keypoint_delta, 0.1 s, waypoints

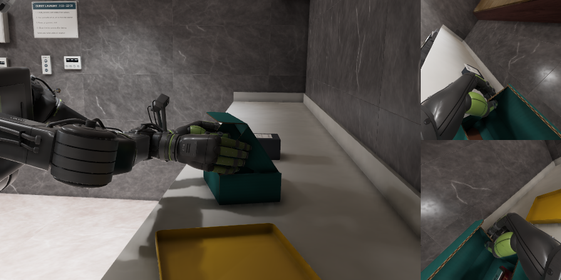R 70 199 904, 89 22 40, 43 -18 -88, 3, tips 15 38 124, 21 59 127, 4 53 125, -12 53 121, -27 51 109. L 43 201 1093, 98 11 -17, -19 19 -96, 0, tips 17 -39 124, 24 -55 125, 6 -52 125, -10 -43 56, -22 -42 50. Base. Camera 319, 0 19 98, 100 -1 0

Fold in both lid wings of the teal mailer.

R502501501495503509503501494t500495500i500504500m500505500r500505500l500505500 L502502499499505499499505499t496489495i498508497m500505498r500500500l500500500 B500500500
